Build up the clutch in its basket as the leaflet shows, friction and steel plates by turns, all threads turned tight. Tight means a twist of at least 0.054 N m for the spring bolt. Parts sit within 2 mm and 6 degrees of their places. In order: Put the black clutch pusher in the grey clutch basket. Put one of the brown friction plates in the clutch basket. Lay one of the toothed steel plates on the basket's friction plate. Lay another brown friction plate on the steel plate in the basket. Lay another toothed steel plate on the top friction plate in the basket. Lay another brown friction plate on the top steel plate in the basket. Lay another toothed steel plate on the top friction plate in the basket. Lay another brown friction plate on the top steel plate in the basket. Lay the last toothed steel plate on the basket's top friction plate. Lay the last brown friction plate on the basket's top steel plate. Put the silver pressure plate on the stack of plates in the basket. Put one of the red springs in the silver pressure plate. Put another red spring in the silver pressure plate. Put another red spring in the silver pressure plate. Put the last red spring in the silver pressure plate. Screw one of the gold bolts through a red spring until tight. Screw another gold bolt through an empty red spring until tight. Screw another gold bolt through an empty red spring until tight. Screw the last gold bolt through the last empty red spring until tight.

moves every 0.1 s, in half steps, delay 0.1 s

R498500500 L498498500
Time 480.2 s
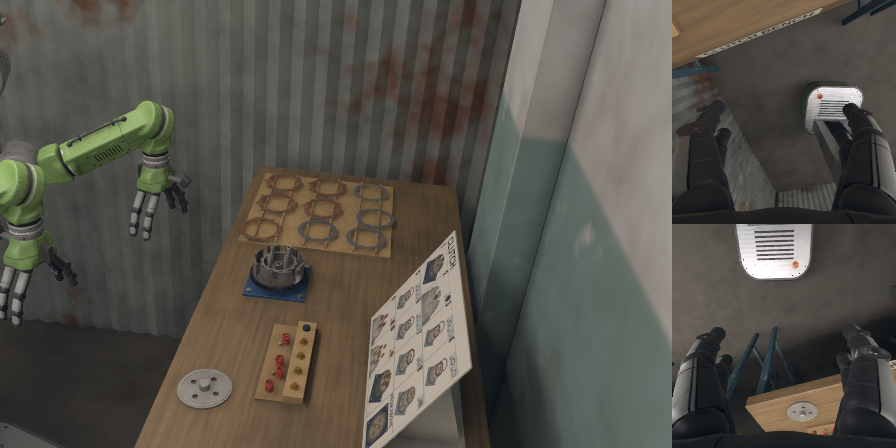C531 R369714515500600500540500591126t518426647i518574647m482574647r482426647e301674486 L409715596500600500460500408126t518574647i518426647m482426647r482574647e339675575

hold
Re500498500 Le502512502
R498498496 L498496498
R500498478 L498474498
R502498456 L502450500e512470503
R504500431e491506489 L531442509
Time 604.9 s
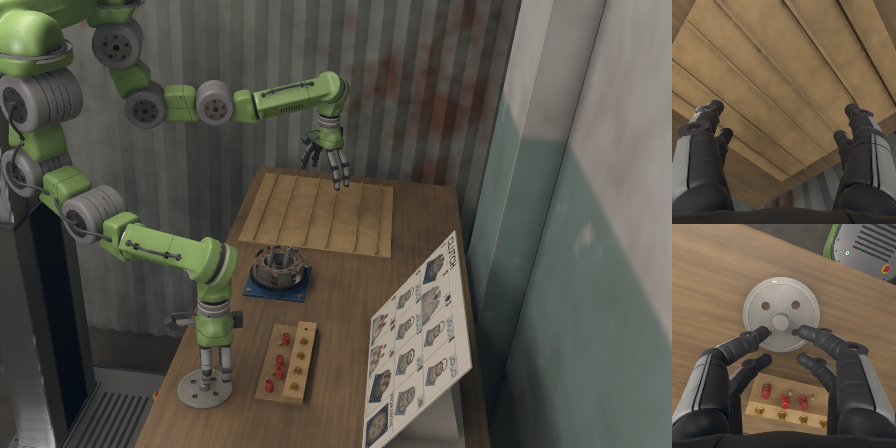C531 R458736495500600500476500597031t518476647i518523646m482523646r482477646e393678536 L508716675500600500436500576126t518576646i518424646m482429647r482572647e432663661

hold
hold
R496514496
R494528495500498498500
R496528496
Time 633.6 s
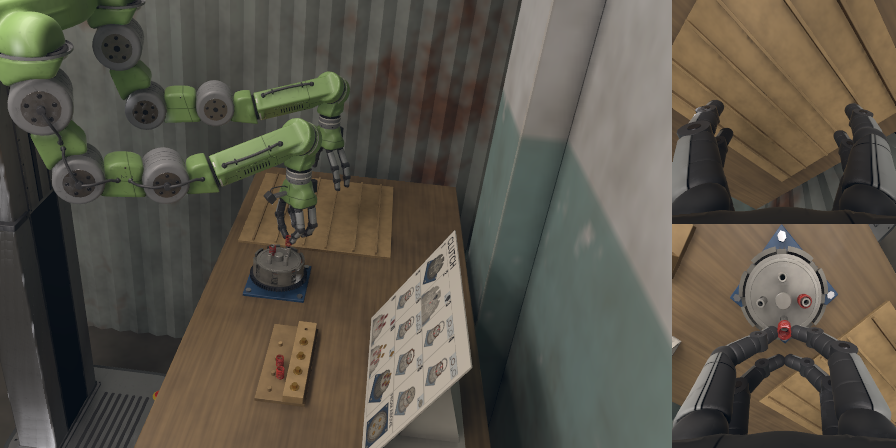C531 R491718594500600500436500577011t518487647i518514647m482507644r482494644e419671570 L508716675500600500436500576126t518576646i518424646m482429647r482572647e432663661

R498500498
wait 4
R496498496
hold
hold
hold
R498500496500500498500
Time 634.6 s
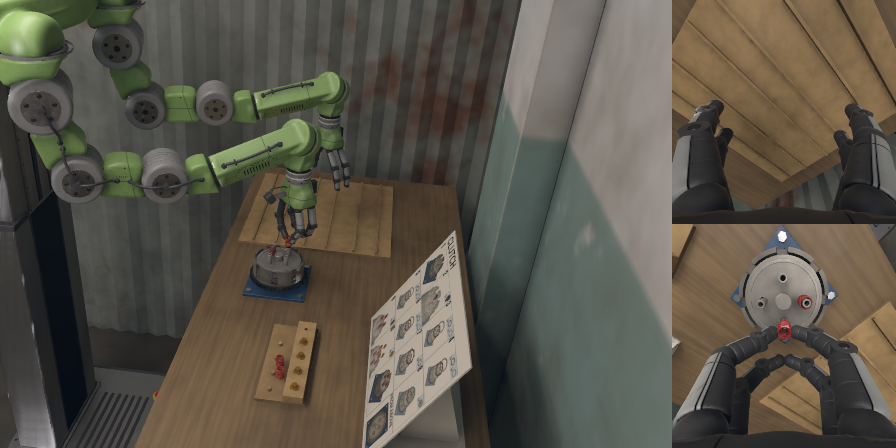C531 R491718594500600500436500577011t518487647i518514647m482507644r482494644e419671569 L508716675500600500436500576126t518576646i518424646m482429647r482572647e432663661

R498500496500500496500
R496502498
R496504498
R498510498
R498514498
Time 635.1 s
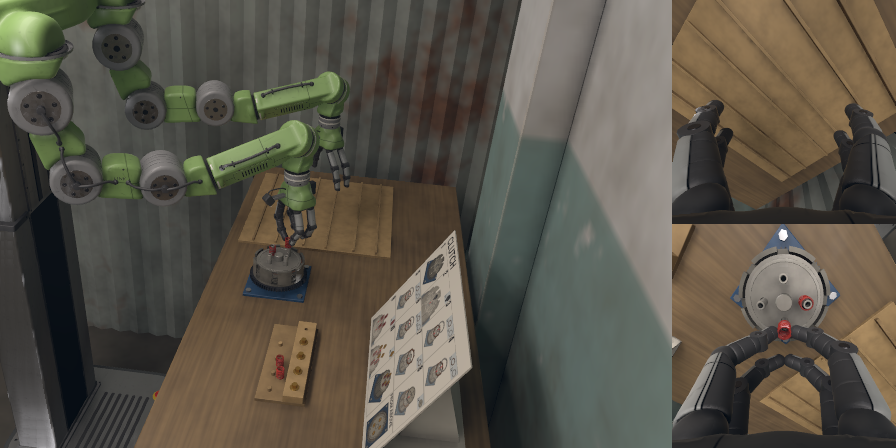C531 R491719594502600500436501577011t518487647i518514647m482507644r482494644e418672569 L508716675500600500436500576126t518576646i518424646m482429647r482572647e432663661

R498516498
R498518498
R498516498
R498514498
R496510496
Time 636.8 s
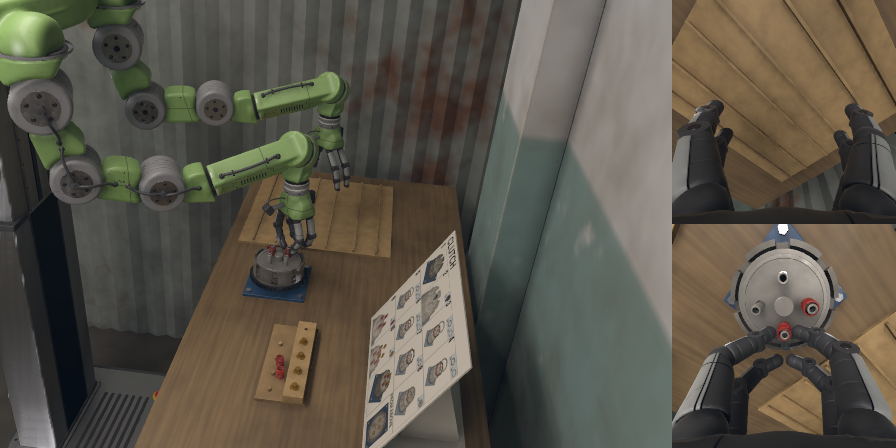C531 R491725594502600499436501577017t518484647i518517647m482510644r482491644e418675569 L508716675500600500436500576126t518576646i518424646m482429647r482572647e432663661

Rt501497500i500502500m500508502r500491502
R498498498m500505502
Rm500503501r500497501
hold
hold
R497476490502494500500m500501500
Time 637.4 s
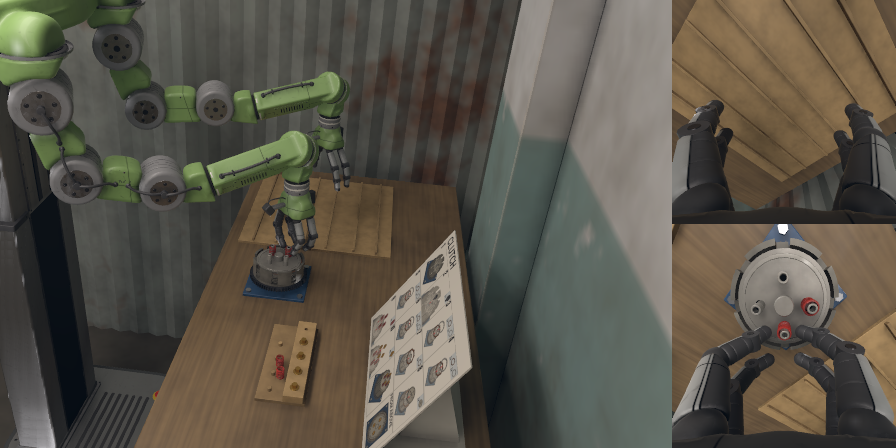C531 R491725594502600499436501577026t519479647i518521647m482520646r482480646e418675569 L508716675500600500436500576126t518576646i518424646m482429647r482572647e432663661

R496458480502486500500
R494462452500468500500
R492482426498450500500
R490494409500438500500
R489500401500434502500
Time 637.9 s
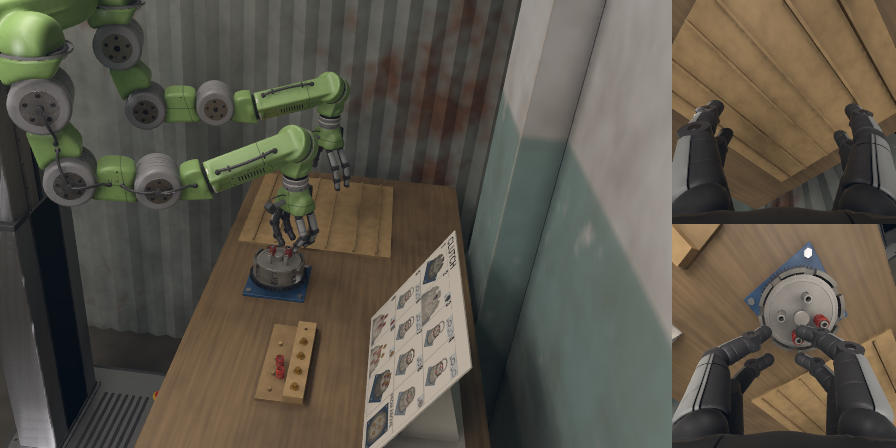C531 R490718585502600500421501561026t519479647i518521647m482521647r482480646e416673565 L508716675500600499436500576126t518576646i518424646m482429647r482572647e432663661

R489506399498434502500
R489512401498432500500
R489516401498432500500
R489518397498432500500
R489522397498432500500
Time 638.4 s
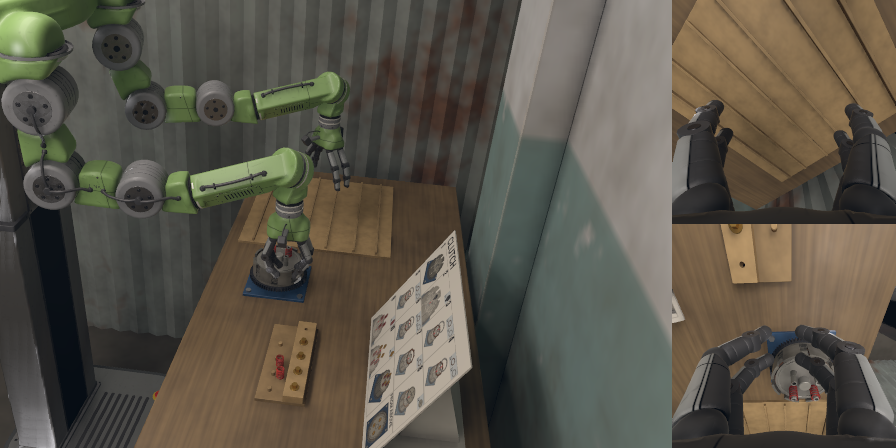C531 R488721558501600501400501503026t519479647i518521647m482521647r482480646e411672554 L508716675500600500436500576126t518576646i518424646m482429647r482572647e432663661

R489522395498432500500
R487524395498432500500
R489524395500434500500
R491522400500438500500
R492520408498444498500
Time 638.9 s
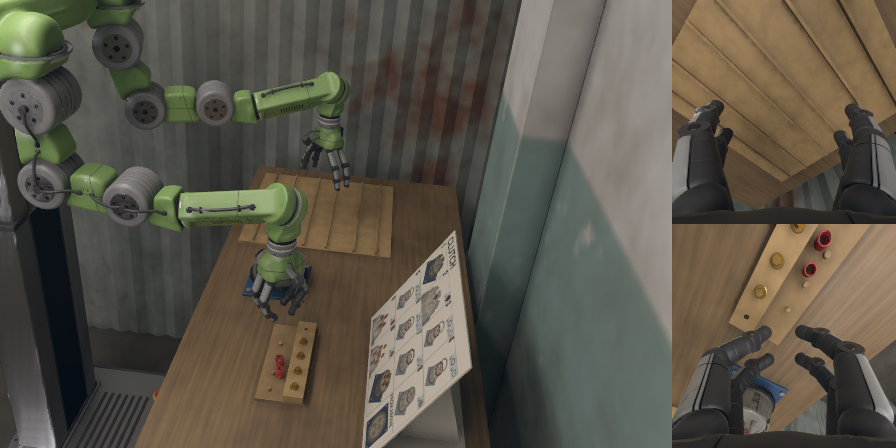C531 R486727530500600501417500444026t519479647i518521647m482521647r482480646e410671544 L508716675500600500436500576126t518576646i518424646m482429647r482572647e432663661

R494518430498456498500
R494518452498470500500
R496514474498484498500
R497512490
R498508500
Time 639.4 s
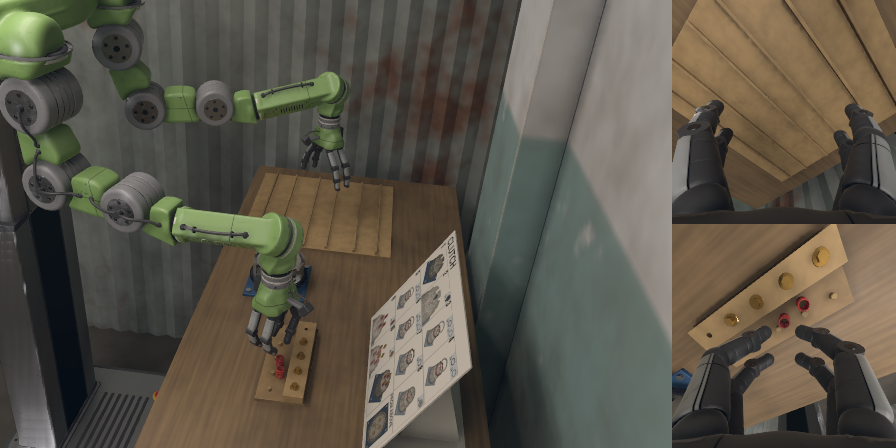C531 R485732513500600501442500419026t519479647i518521647m482521647r482480646e411670537 L508716674500600500436500576126t518576646i518424646m482429647r482572647e432663661

R498504500500500500500
hold
hold
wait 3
R498498502
hold
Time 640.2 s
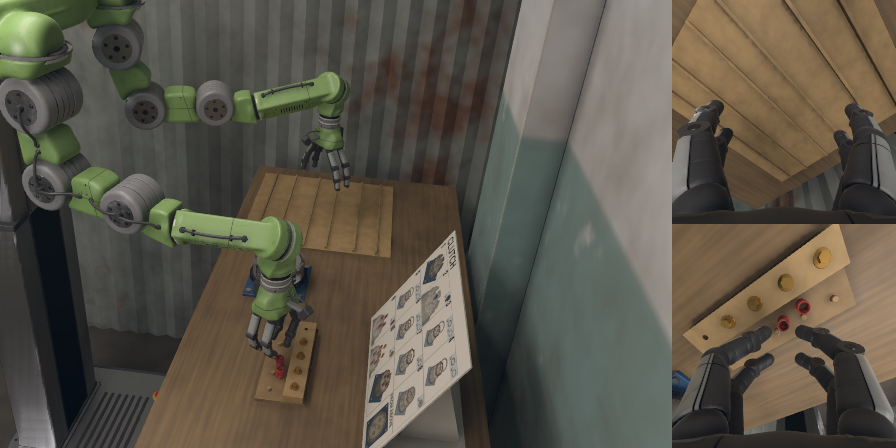C531 R485734513500600500442500418026t519479647i518521647m482521647r482480646e411671537 L508716675500600500436500576126t518576646i518424646m482429647r482572647e432663661

R498498502
hold
hold
R498514500
R498528498
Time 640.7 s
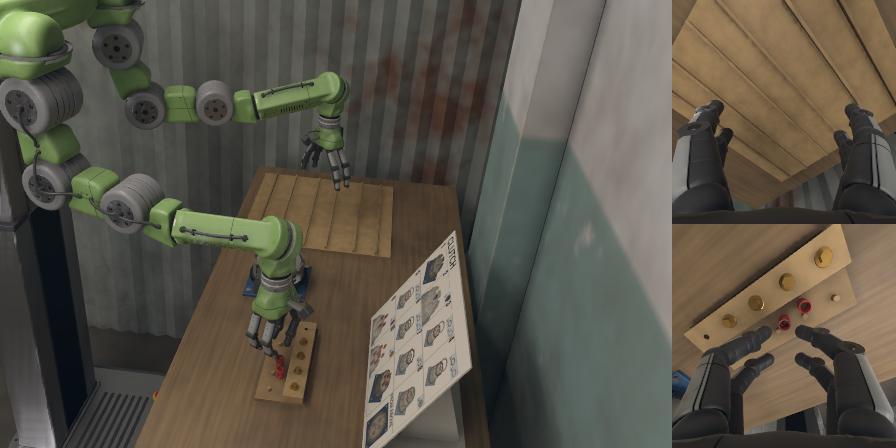C531 R485734514500600500442500418026t519479647i518521647m482521647r482480646e411671537 L508716675500600500436500576126t518576646i518424646m482429647r482572647e432663661

R498528500
R498518500
R496512500
R496506500
R498502500
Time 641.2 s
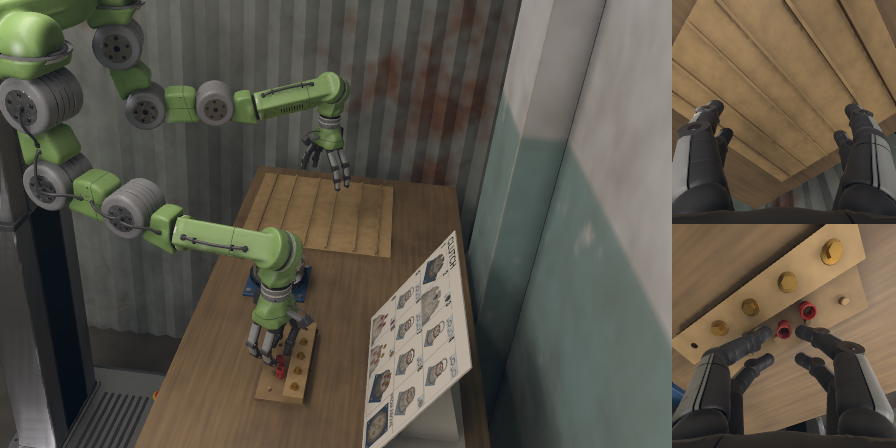C531 R485740514500600500442500418026t519479647i518521647m482521647r482480646e412673537 L508716675500600500436500576126t518576646i518424646m482429647r482572647e432663661

R498500500
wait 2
Rt500505500i500494500m500495500r500505500
hold
Rt500505500i500494500m500495500r500505500
Rt500505500i500495500m500495500r500505500
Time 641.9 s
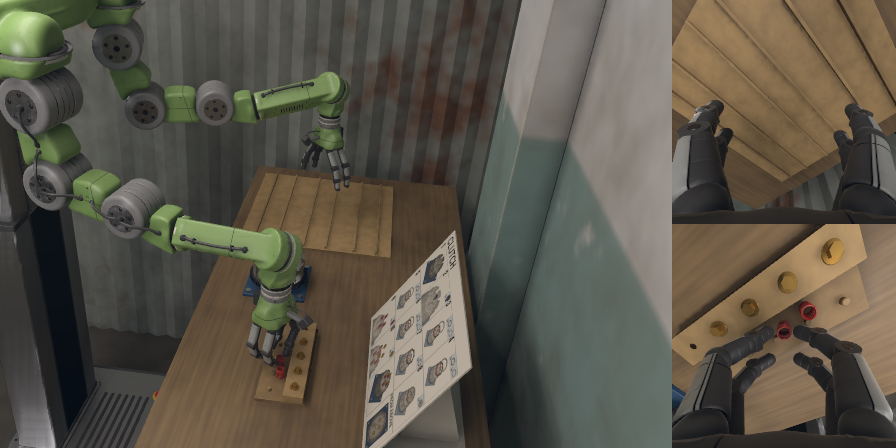C531 R485740514500600500442500418018t519483647i518517647m482518647r482483647e412673537 L508716675500600500436500576126t518576646i518424646m482429647r482572647e432663661

Rt500502500i500499500m500498500r500502500
Rt500504498i500494497m500495498r500505498
Rt500507497i500488495m500491496r500509496
hold
R498490500
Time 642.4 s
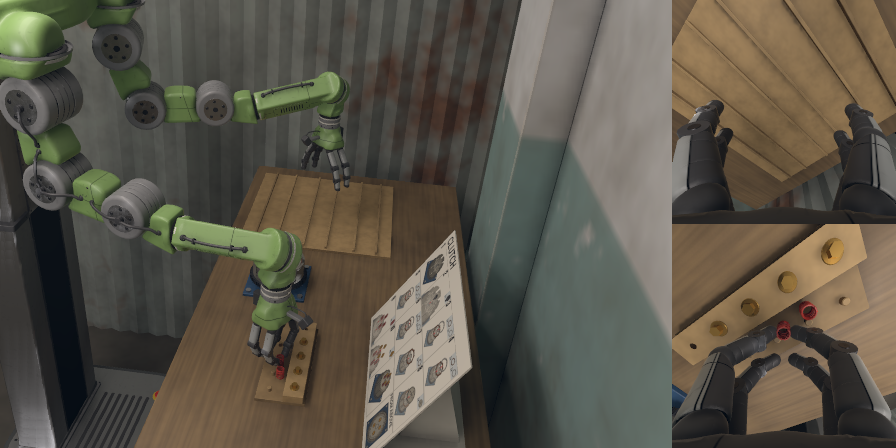C531 R485740514500600500442500418012t519486646i518514646m482511645r482490645e412673537 L508716675500600500436500576126t518576646i518424646m482429647r482572647e432663661

R498476500t500507497
R496458504500498500500e502478502
R495442514500494500500e499472506 Le504504500
R489440541500482500500e490474519 Le504508500
R481456578500464500500
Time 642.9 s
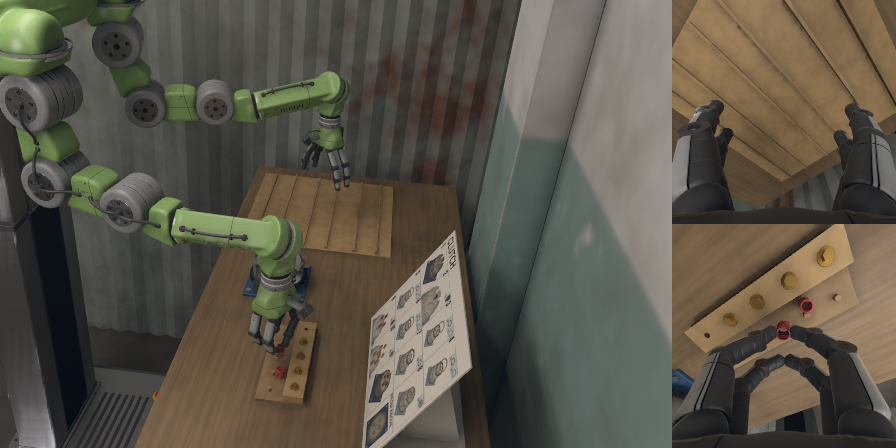C531 R485732515500600500444501417011t519486646i518513646m482507643r482493643e411670538 L508716674500600500436500576126t518576646i518424646m482429647r482572647e432663661

R477466604500454500500
R474474615500450502500
R476474615500448502500e477504540
R478474614500446502500e483510538
R478476614502448502500e487506535
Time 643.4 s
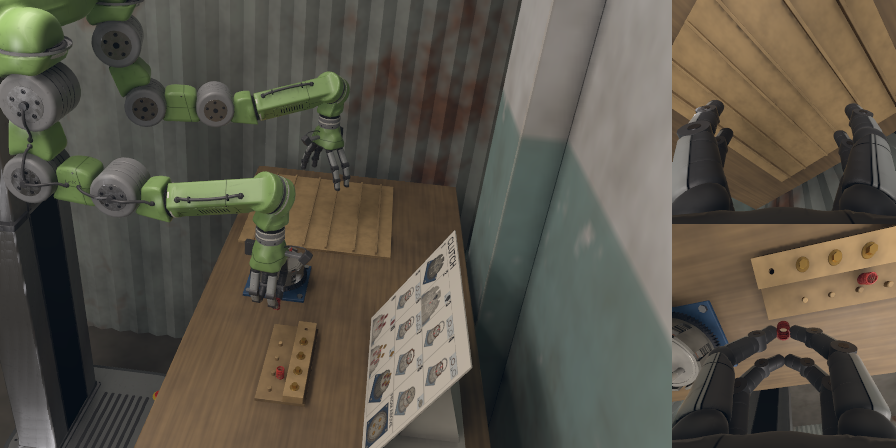C531 R480723541501600500480500402011t519486646i518513646m482507643r482493643e403668548 L508716675500600500436500576126t518576646i518424646m482429647r482572647e432664661

R478474616502448502500e491504533 Le504496500
R480476612502450502500
R481478604502452500500
R483482588502460500500
R486492567502468502500
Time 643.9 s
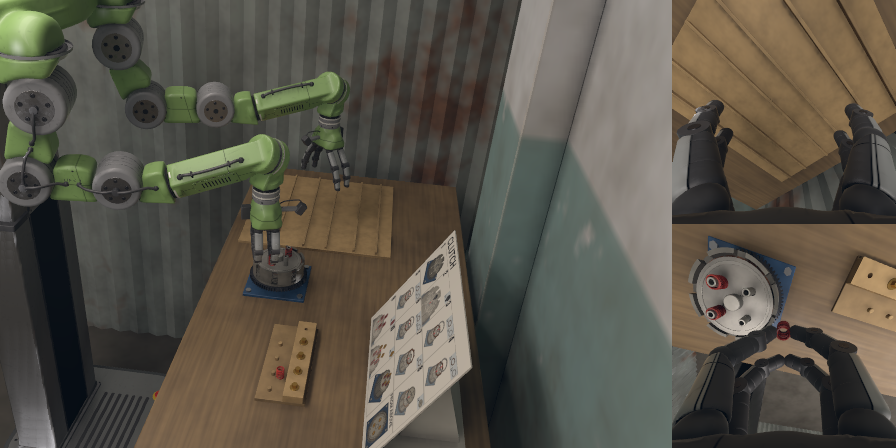C531 R474716570500600500527500404011t519486646i518513646m482507643r482493643e399668557 L508716675500600500436500576126t518576646i518424646m482429647r482572647e432664661

R491504541502480502500
R495510516502492500500
R498512502
R498508498
hold
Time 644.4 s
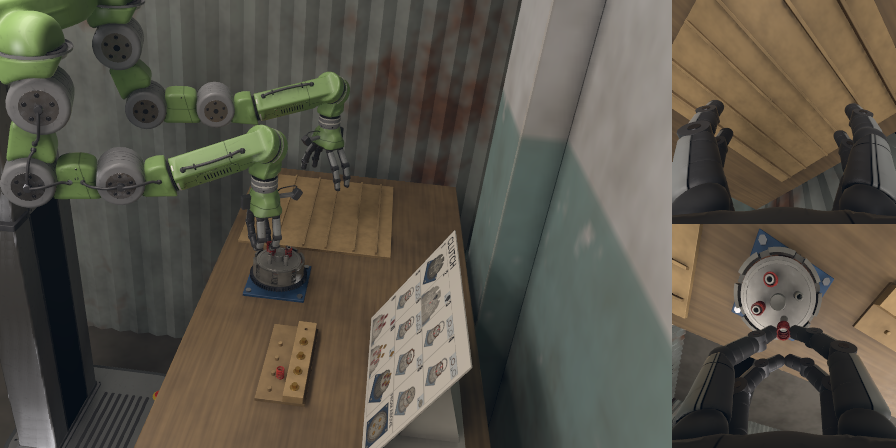C531 R473717581500600500542500409011t519486646i518513646m482507643r482493643e399668560 L508716675500600500436500576126t518576646i518424646m482429647r482572647e432664661

hold
hold
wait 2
R498500496
hold
hold
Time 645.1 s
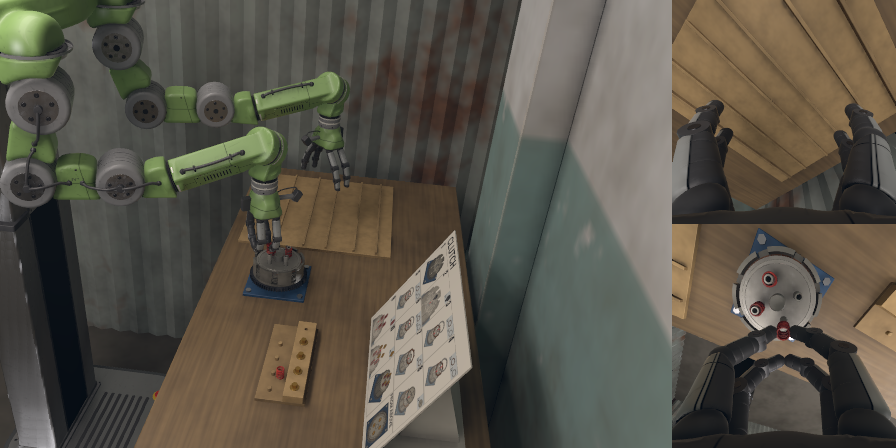C531 R473718580500600501541501409011t519486646i518513646m482507643r482493643e399669560 L508716675500600500436500576126t518576646i518424646m482429647r482572647e432664661

hold
R498500498500500502500
R500500498
R500502500
R498506500
R498510498
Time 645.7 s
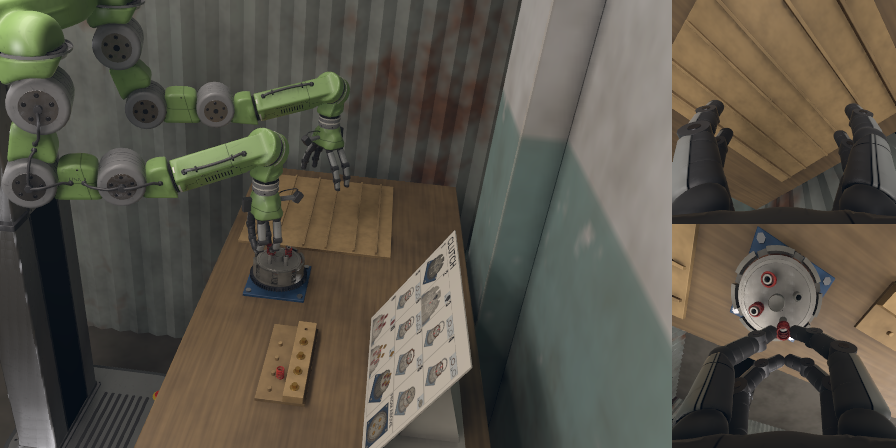C531 R473719580499600500541501409011t519486646i518513646m482507643r482493643e400668560 L508716675500600500436500576126t518576646i518424646m482429647r482572647e432664661

R498512498
R498516498
R498518498
R498518498
R498514498
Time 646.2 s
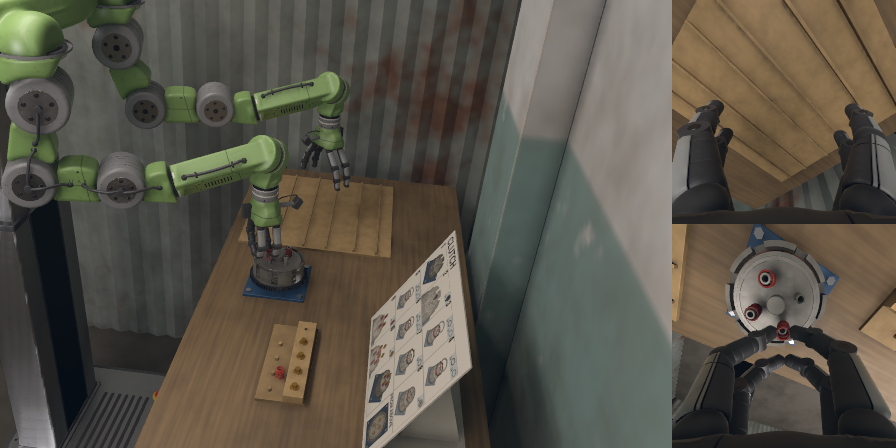C531 R473723580499600501541501409011t519486646i518513646m482507643r482493643e400671560 L508716675500600500436500576126t518576646i518424646m482429647r482572647e432664661

R498510498
R498504498
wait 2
R498500498t500504499i500495499m500499500r500501500
Rt500499500i500499500m500499500r500501500
Ri500501500m500501500r500499500
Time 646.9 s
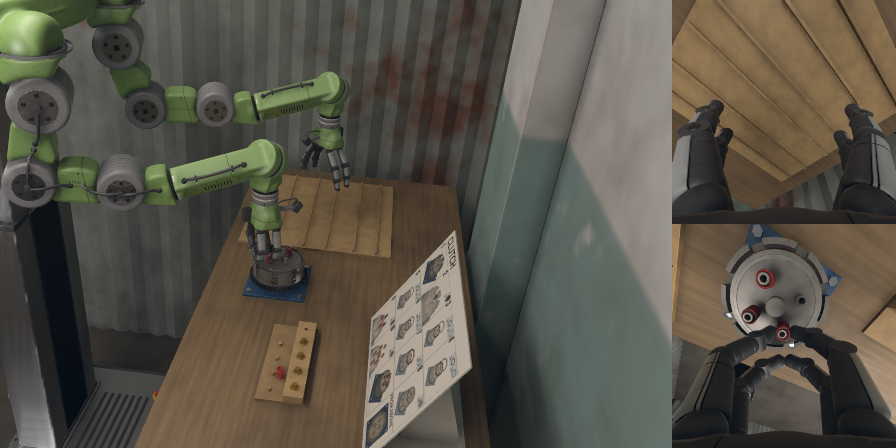C531 R473725580499600501542501409012t519486646i518513646m482507643r482493643e399672560 L508716675500600500436500576126t518576646i518424646m482429647r482572647e432664661

Rt500498500i500501500m500502500r500498500
Rt500498500i500502500m500503500r500497500
Rt500497500i500503500m500503500r500497500
Rt500496500i500506500m500508502r500492502
Rm500509502r500491502
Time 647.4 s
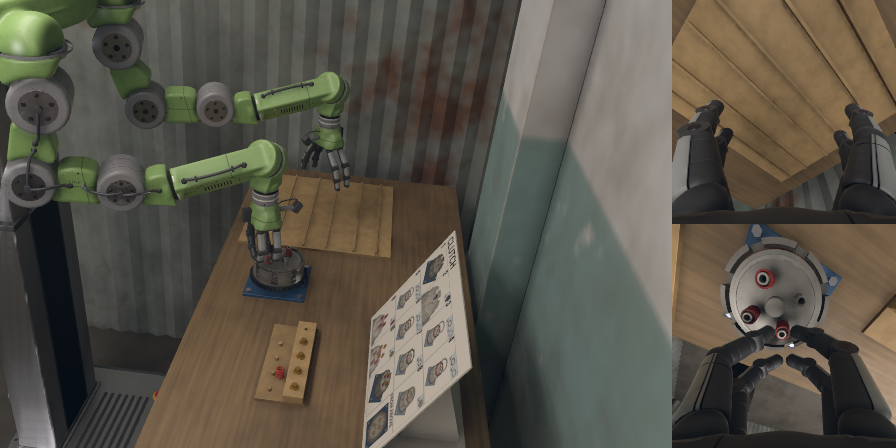C531 R473725580499600501541501409018t519482647i518516647m482510644r482491644e399672560 L508716675500600500436500576126t518576646i518424646m482429647r482572647e432664661

Rm500508502r500491502
Rm500505501
Rm500503501
Rm500502501r500498501
hold
hold
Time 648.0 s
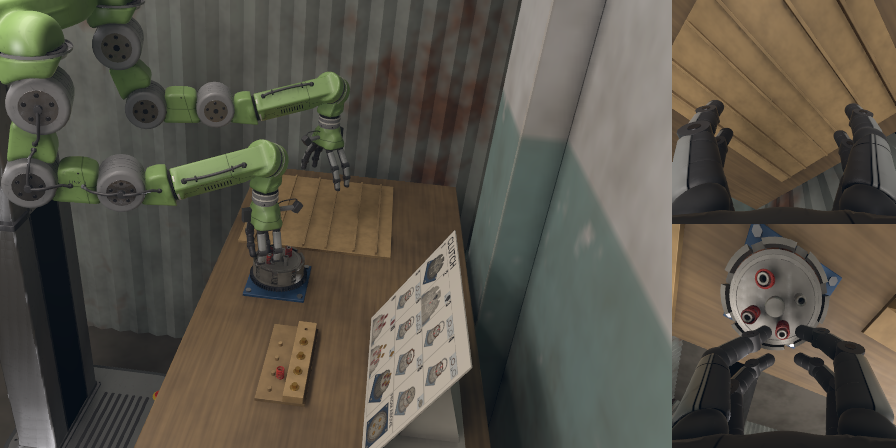C531 R473725580499600501541501409026t519479647i518521647m482520647r482480646e399672560 L508716675500600500436500576126t518576646i518424646m482429647r482572647e432664661

R499478492
R500460478500504500500
R505470445500514500500
R509494413500522500500
R513510393500526500500
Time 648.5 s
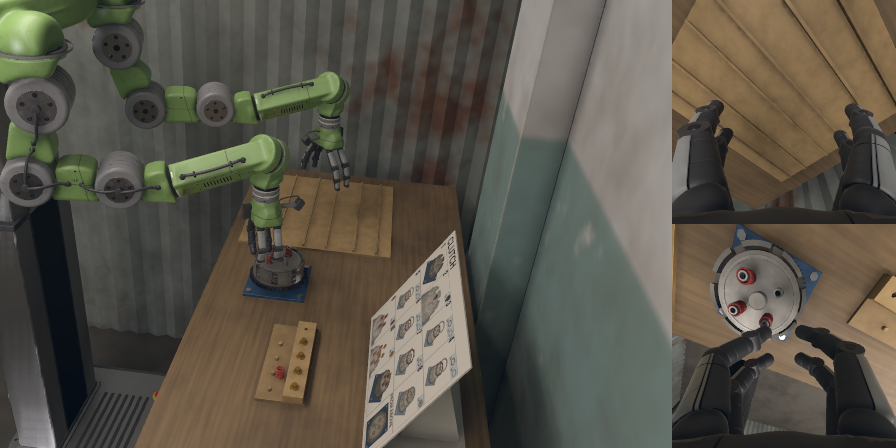C531 R474720572499600501535501406026t519479647i518521647m482520647r482479647e400669558 L508716675500600500436500576126t518576646i518424646m482429647r482572647e432664661

R514516384500526500500
R516518384498528500500
R516518386498528500500
R514518386498528498500
R514516384498528498500
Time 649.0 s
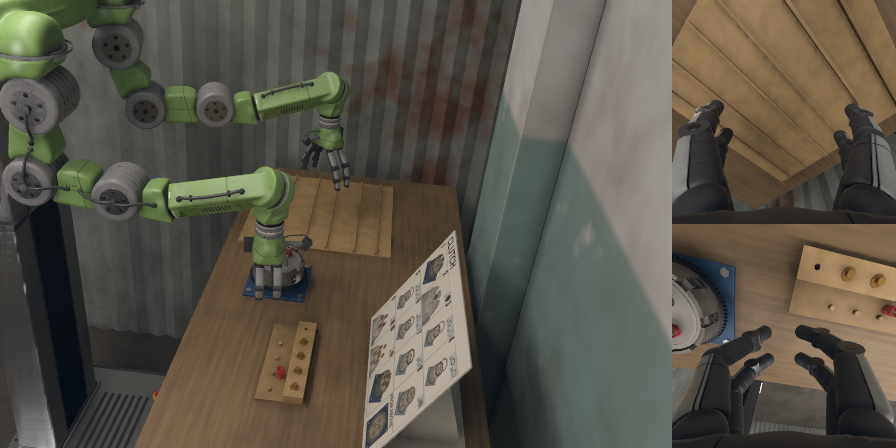C531 R479725542499600501511501401026t519479647i518521647m482520647r482479647e403671549 L508716675500600500436500576126t518576646i518424646m482429647r482572647e432664661

R516516386498528498500
R516516388498528498500
R515516394498526498500
R514514404498522498500
R510514427498518498500
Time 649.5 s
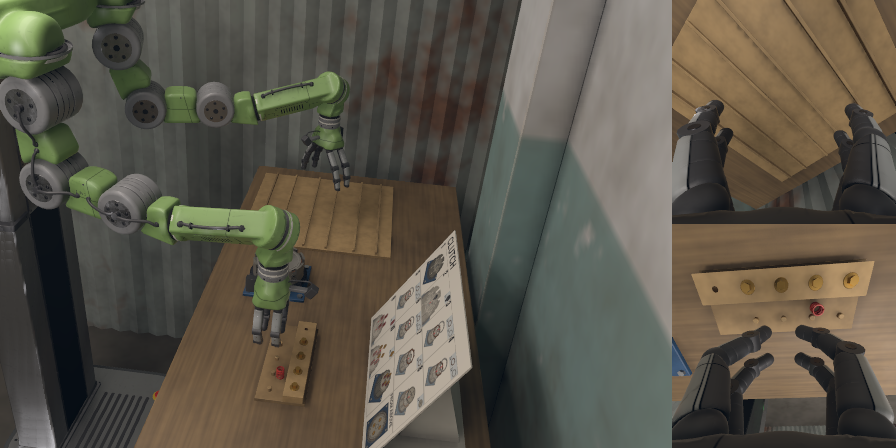C531 R484729513499600501486501401026t519479647i518521647m482520647r482479647e410671538 L508716675500600500436500576126t518576646i518424646m482429647r482572647e432664661

R506514451498512498500
R502514476498506498500
R501512492
R500508500
R498504500
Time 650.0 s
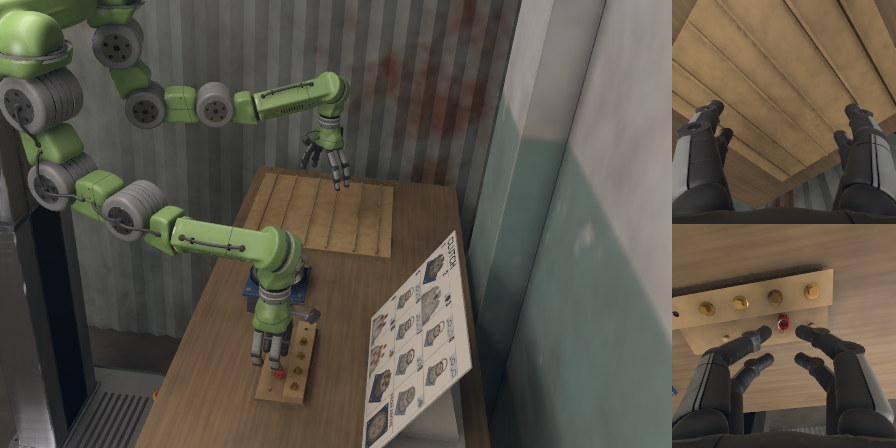C531 R485733503500600500478500402026t519479647i518521647m482520647r482479647e414672533 L508716675500600500436500576126t518576646i518424646m482429647r482572647e432664661

hold
hold
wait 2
R498498502
R498498504
hold
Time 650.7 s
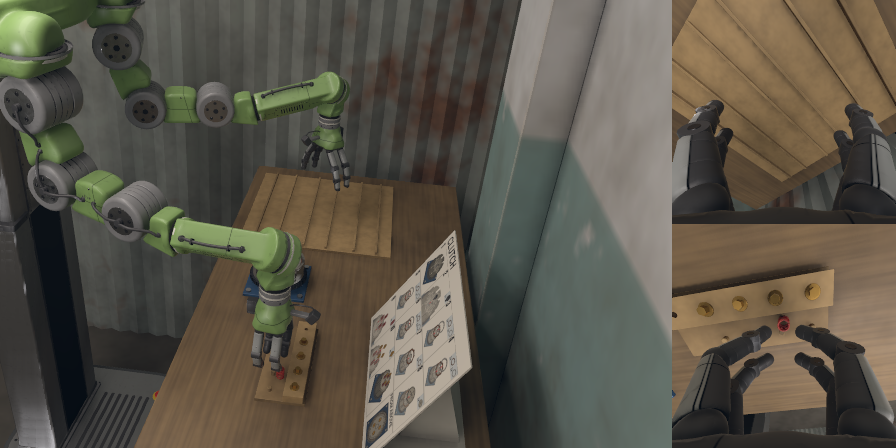C531 R485734503500600500478500402026t519479647i518521647m482520647r482479647e414672533 L508716675500600500436500576126t518576646i518424646m482429647r482572647e432664661

hold
hold
R498512500
R498526500
R496528500
R498520500
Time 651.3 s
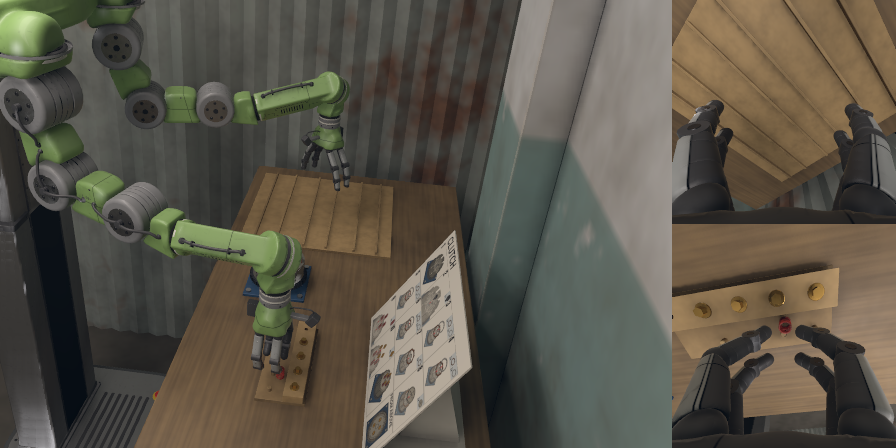C531 R485737504500600500478500402026t519479647i518521647m482520647r482479647e414673533 L508716675500600500436500576126t518576646i518424646m482429647r482572647e432664661

R498512500
R498506500
hold
hold
hold
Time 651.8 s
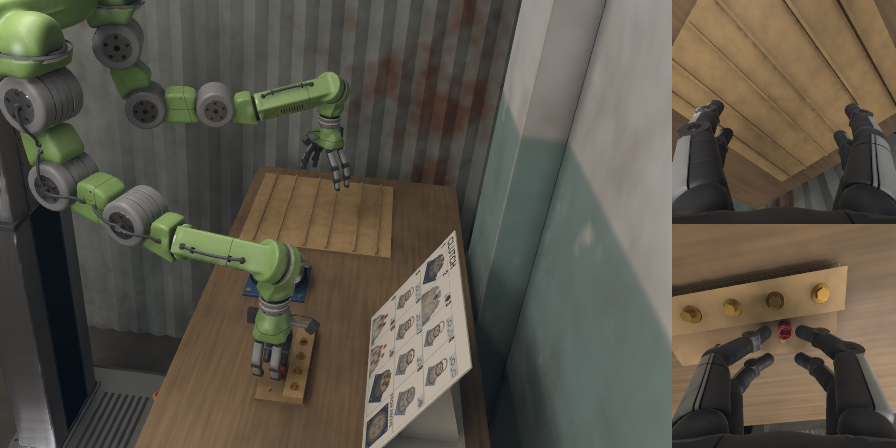C531 R485740504500600500478500402026t519479647i518521647m482520647r482479647e414675533 L508716675500600500436500576126t518576646i518424646m482429647r482572647e432664661

Rt500505500i500494500m500495500r500505500
hold
Rt500505500m500495500r500505500
Rt500505500i500495500m500495500r500505500
Rt500502499i500496499m500497499r500503499
Rt500505498i500491497m500492497r500508497
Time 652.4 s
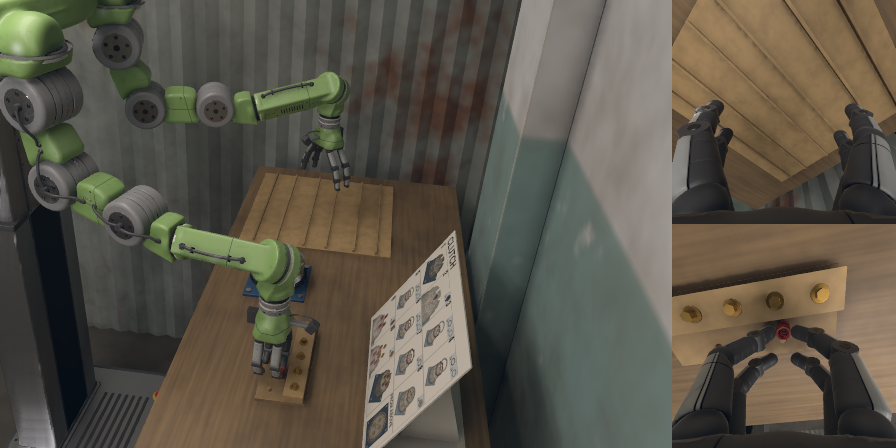C531 R485740504500600500478500402015t519485647i518515647m482515647r482485647e414675533 L508716675500600500436500576126t518576646i518424646m482429647r482572647e432664661

Rt500506497i500489495m500491496r500509496
hold
R498490500t500507497
R498476500
R496460504500506500500i500491497
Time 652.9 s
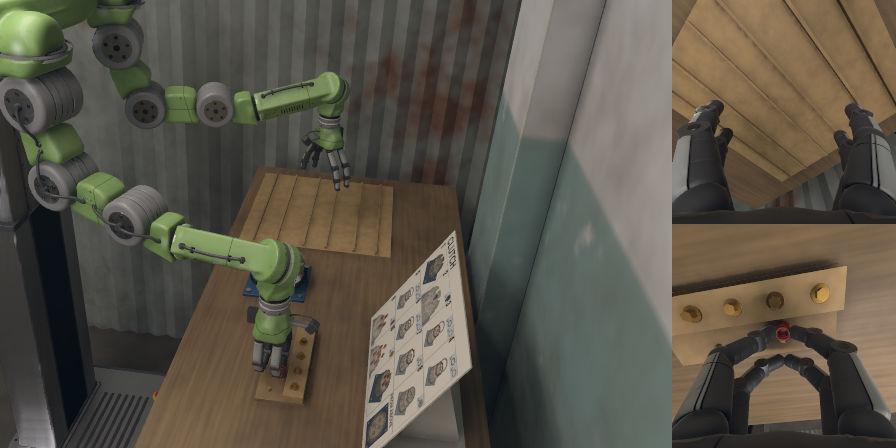C531 R485740504500600500478500402012t519485646i518513646m482507644r482493644e414674533 L508716675500600500436500576126t518576646i518424646m482429647r482572647e432664661

R497446512500512500500
R498448526500528500500
R500462544500548502500
R501478556500562502500
R503486558500566500500
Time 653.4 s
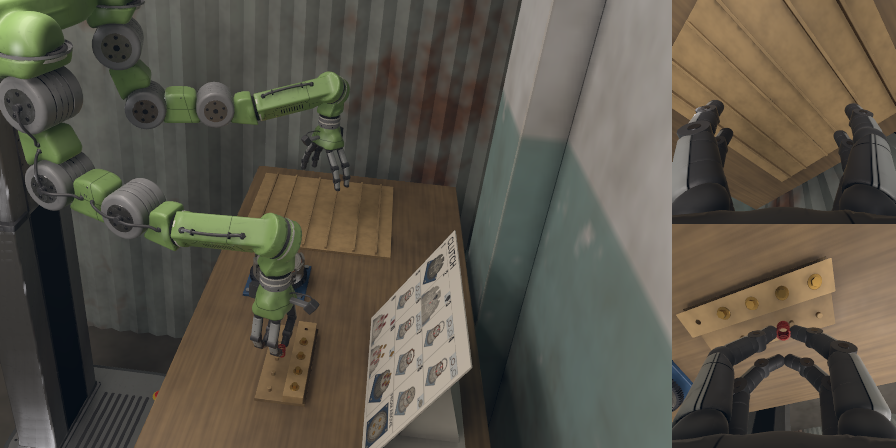C531 R485728509500600500458500409012t519486646i518513646m482507644r482493644e413672535 L508716674500600500436500576126t518576646i518424646m482429647r482572647e432664661

R503490558500568500500
R503492558502568500500
R505490556502568500500
R505488556500568500500
R505490554500568500500
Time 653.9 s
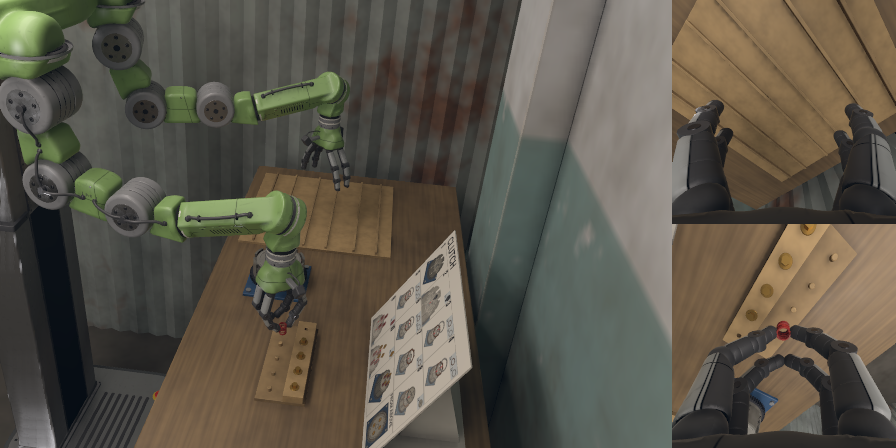C531 R487725525500600500413500451012t519486646i518514646m482507644r482493644e412675542 L508716675500600500436500576126t518576646i518424646m482429647r482572647e432664661

R506492552502566500500
R508490549502566500500
R506490550500568500500
R506490548500568500500
R506488548502568500500
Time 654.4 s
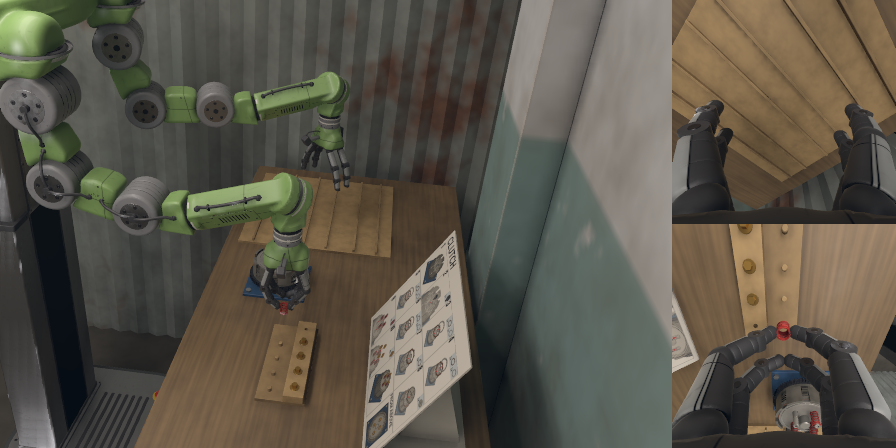C531 R489723539500600499401500512012t519486646i518514646m482507644r482493644e413677547 L508716675500600500436500576126t518576646i518424646m482429647r482572647e432664661

R506488546502568500500
R504490544500566502500
R504490542500566500500
R504490542500568500500
R504490542500568500500
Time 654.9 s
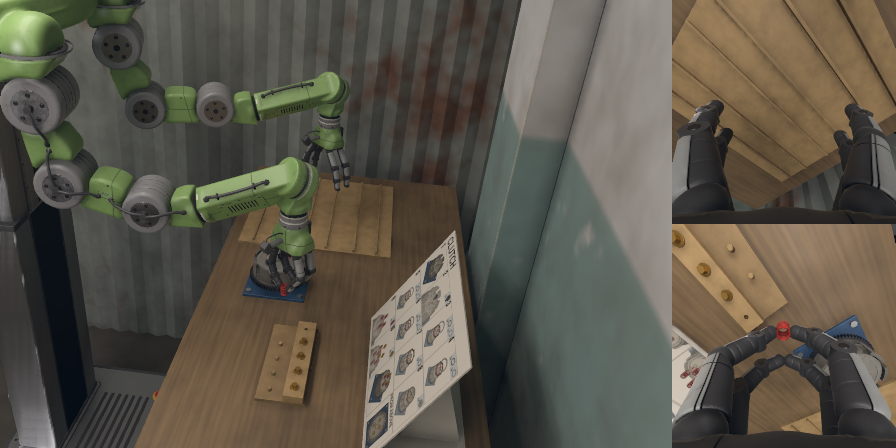C531 R491721551500600499427500568012t519486646i518513646m482507644r482493644e416678552 L508716675500600500436500576126t518576646i518424646m482429647r482572647e432664661

R501488540500568500500
R499490540502566500500
R499490538502566500500e507496515
R497490538500568500500e507490515
R495488539500568500500e508490517
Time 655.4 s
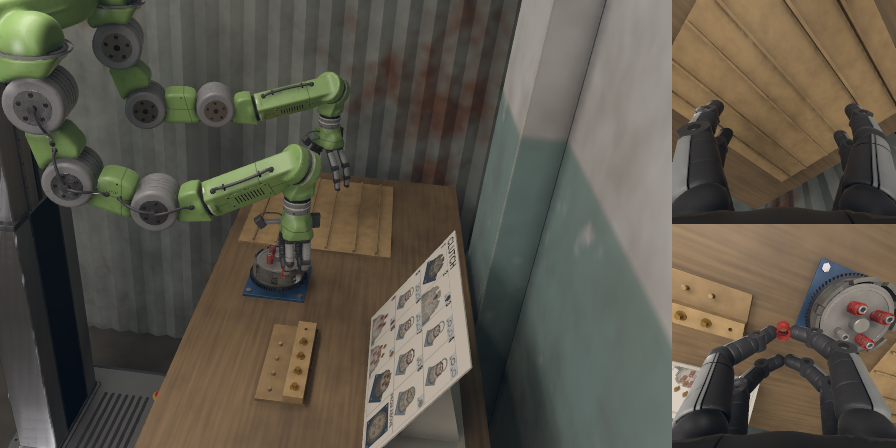C531 R492718562500600500481500598012t519486646i518514646m482507644r482493644e418679556 L508716675500600500436500576126t518576646i518424646m482429647r482572647e432664661

R493490541500568500500
R493488539500568500500
R493490537502566500500
R493492535502560500500
R492496529500550500500
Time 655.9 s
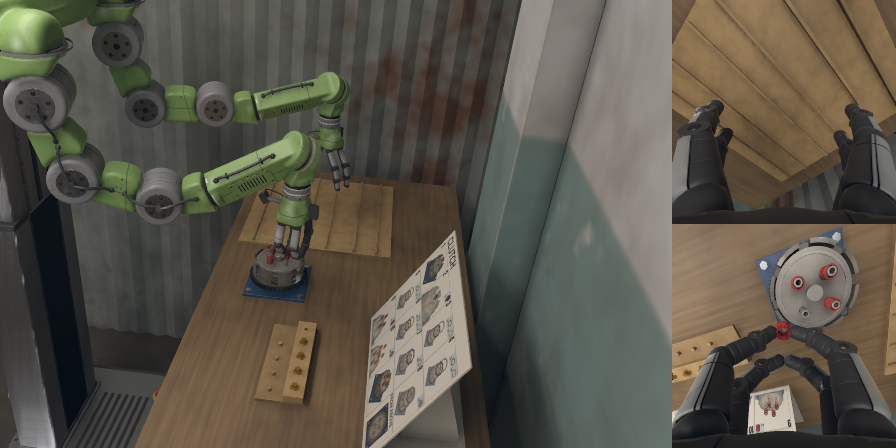C531 R491716573500600500542500591012t519486646i518514646m482507644r482493644e419679561 L508716675500600500435500576126t518576646i518424646m482429647r482572647e432664661

R492502523500538500500
R495506514500526500500
R496510504
R496510498
R496506498502500500500
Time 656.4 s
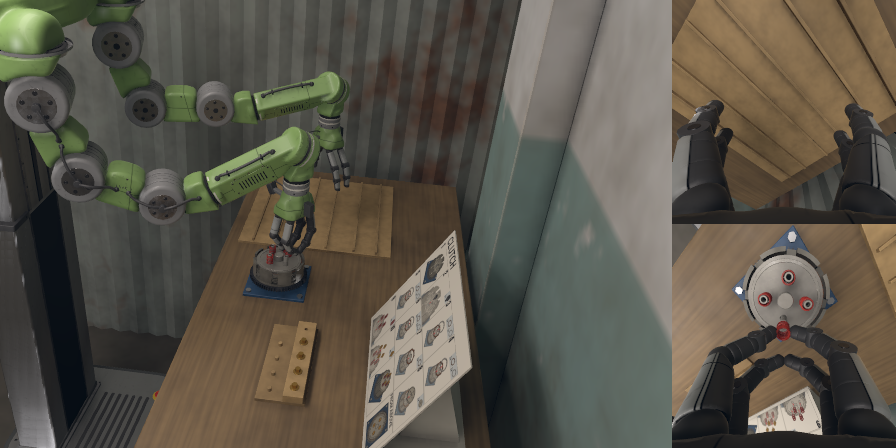C531 R490717578499600500568501574012t519486646i518514646m482507644r482493644e419681563 L508716675500600500436500576126t518576646i518424646m482429647r482572647e432664661

R498502498
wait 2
Re490470499
Re490470499
Re490470499
Re490470499
R496498496
hold
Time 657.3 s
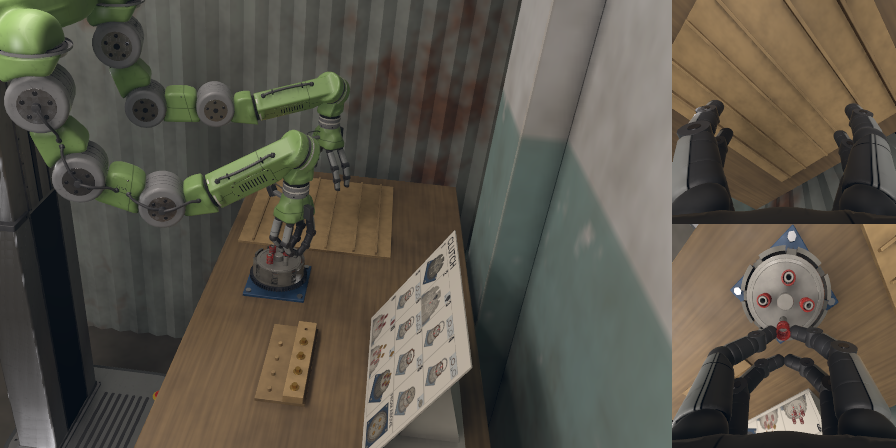C531 R490718578499600500568500574012t519486646i518514646m482507644r482493644e419681563 L508716675500600500436500576126t518576646i518424646m482429647r482572647e432664661

hold
hold
R496498498500500498500
R496500498500500496500
R496504498
R496506498
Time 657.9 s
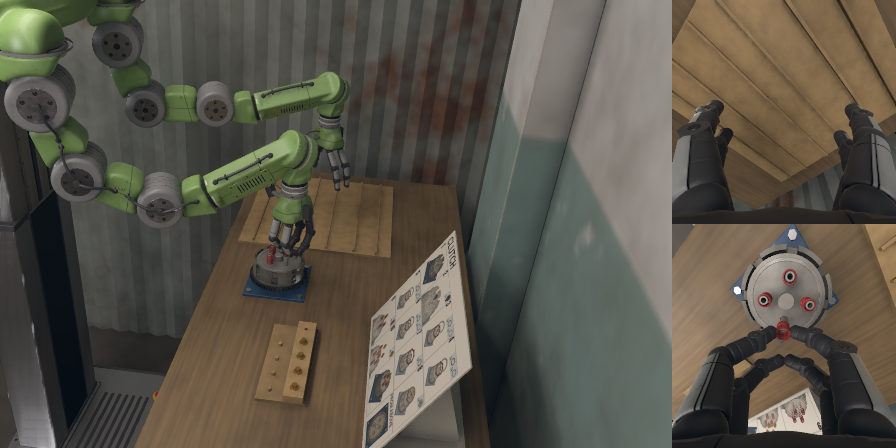C531 R490718578501600500568499574012t519486646i518514646m482507644r482493644e418682563 L508716675500600500436500576126t518576646i518424646m482429647r482572647e432664661

R498508498e502500500
R498512498
R496516498
R496520498
R498516498
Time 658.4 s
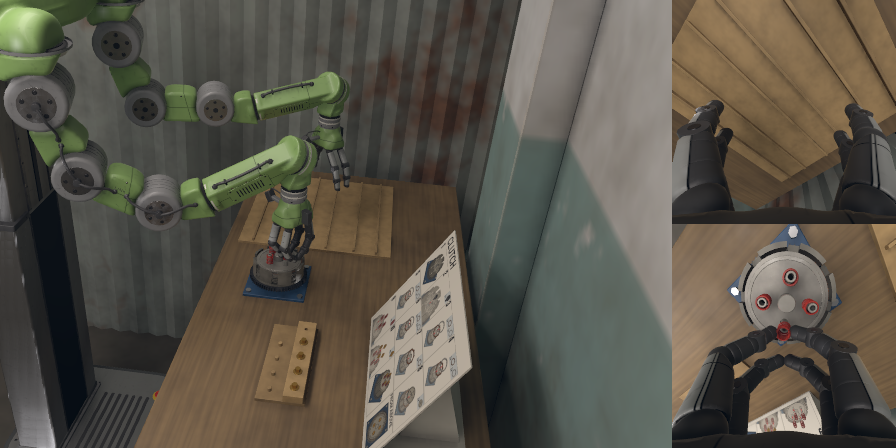C531 R490722578501600500568499574012t519486646i518514646m482507644r482493644e418684563 L508716675500600500436500576126t518576646i518424646m482429647r482572647e432664661

R498514498t500506498i500489496
R498508498
R496504498
hold
hold
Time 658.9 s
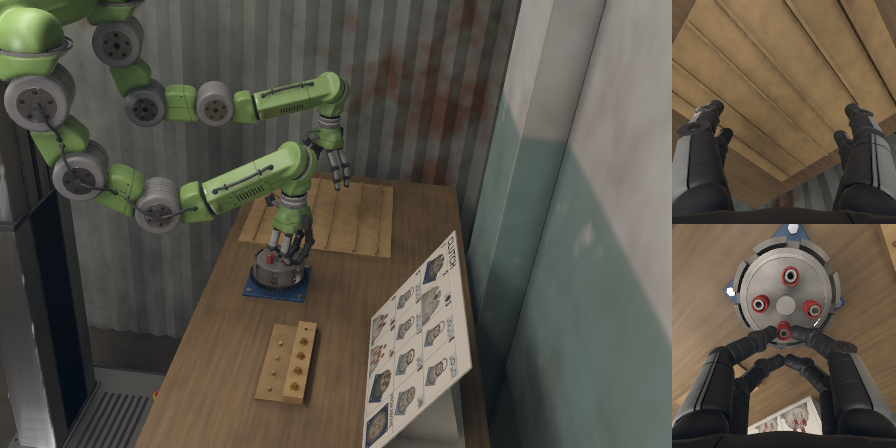C531 R490725578501600500568499573011t519486646i518514646m482507644r482493644e417685563 L508716675500600500436500576126t518576646i518424646m482429647r482572647e432664661

hold
Rt500503499i500494498m500499500r500501500
Rt500501500i500499500m500499500r500501500
Rt500499500i500501500m500501500r500499500
Rt500498500i500501500m500502500r500498500
Rt500497500i500502500m500503500r500497500
Rt500497500i500502500m500503500r500497500
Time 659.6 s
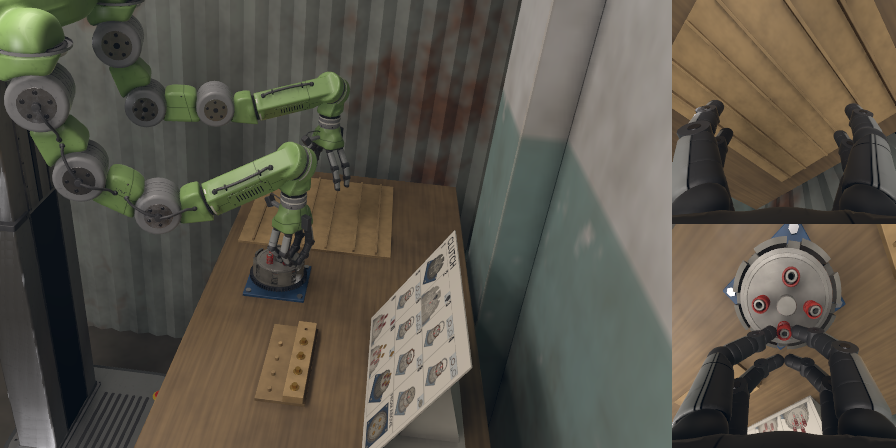C531 R490725578501600500568499573015t519485646i518516647m482508644r482492644e417686562 L508716675500600500436500576126t518576646i518424646m482429647r482572647e432664661

Rt500496500i500505499m500508501r500492501
Rm500509502r500491502
Ri500503500m500509502r500492502
Rr500494502
Rt500499500
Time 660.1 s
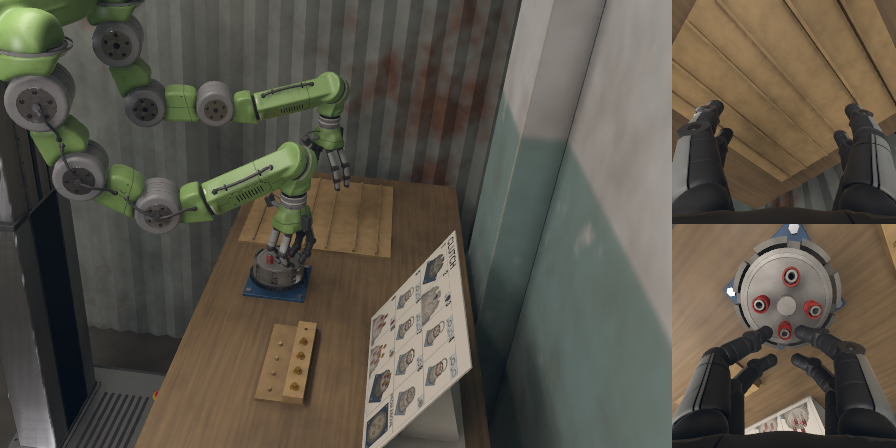C531 R490725578501600500568499574024t519480646i518520646m482517645r482483645e417686562 L508716675500600500436500576126t518576646i518424646m482429647r482572647e432664661

Rm500502501
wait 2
R499478490500494500500i500498499m500499499r500501499
R504462480500484500500t500504499i500493498m500493498r500507498
R511472461500464500500t500501500i500498500m500498500r500502500
R517492442500446500500t500501500i500498500m500499500r500501500
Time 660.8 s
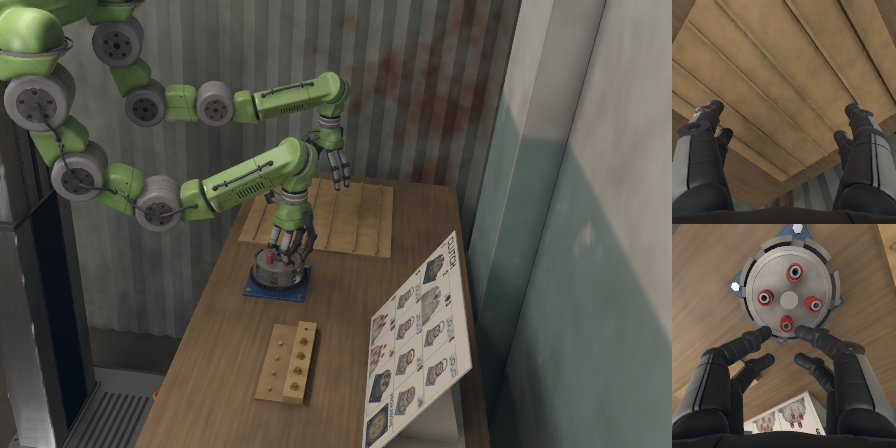C531 R491721577501600500564499577023t519480646i518519646m482519646r482481646e418683562 L508716675500600500436500576126t518576646i518424646m482429647r482572647e432664661

R520506432500436500500t500504499i500494498m500495498r500505498
R520514430500432500500t500499500i500499500m500500501r500500501
R520516430500430500500t500503499i500496499m500495499r500504499
R518514428500428500500t500499501i500504502m500503502r500497502
R514514429498430500500
